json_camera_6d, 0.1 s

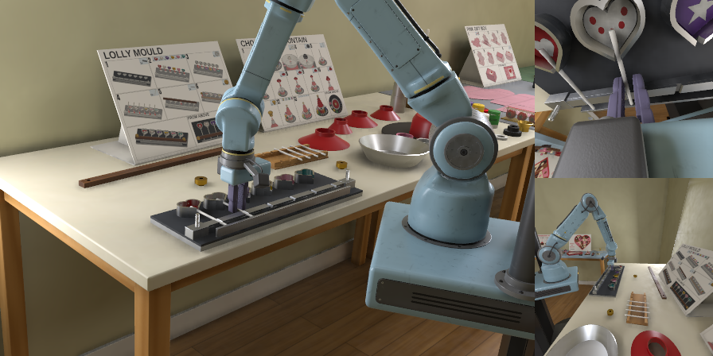R -65 56 1259, -7 94 33, 71 -19 68, 12. Base. Camera 1303, 7 -94 -34
{"arm": {"position": [-0.065, 0.056, 1.259], "rotation": [-0.704, -0.284, 0.651, 0.707, -0.190, 0.681], "gripper": 0.012}, "base": [0.000, 0.000, 0.000]}

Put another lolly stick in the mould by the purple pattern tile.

{"arm": {"position": [-0.067, 0.048, 1.253], "rotation": [-0.705, -0.284, 0.650, 0.706, -0.190, 0.682], "gripper": 0.012}, "base": [0.000, 0.000, 0.000]}
